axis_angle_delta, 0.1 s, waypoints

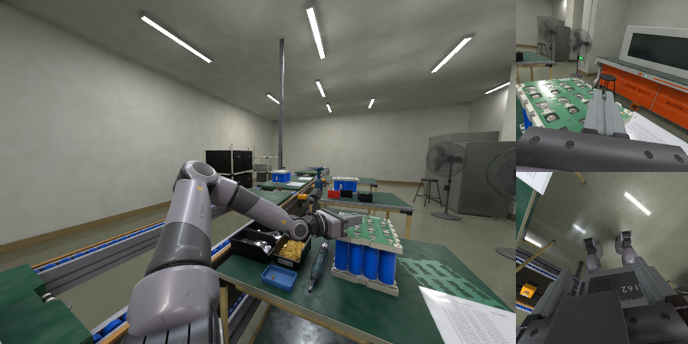R 340 20 359, 0 0 -100, 0 -100 0, 94. L 528 488 207, 100 -4 2, -4 -100 0, 4. Camera 86 88 407, 30 95 -11, 95 -30 0

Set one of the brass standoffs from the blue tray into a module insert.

right position: 0.0 0.0 0.0
left position: -0.1 0.0 -1.5; rotation: 0.11 0.98 -0.17 0.2; gripper: 0.0
